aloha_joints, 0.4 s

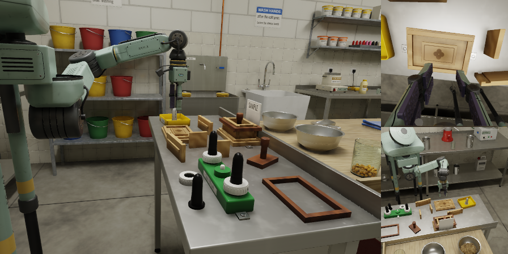R joints -81 108 70 102 -112 -105 -23, 633 203 1019, 0 1 -100, -8 -100 -1, 41. Torso joints 619. Base. Camera 278 -715 1193, 40 88 -26, 91 -40 4
[-1.416, 1.887, 1.221, 1.784, -1.956, -1.829, -0.393, 0.34, 0.619, 0.000, 0.000, 0.000]

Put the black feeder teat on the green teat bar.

[-1.369, 1.945, 1.155, 1.982, -2.089, -1.771, -0.666, 0.34, 0.618, 0.000, 0.000, 0.000]
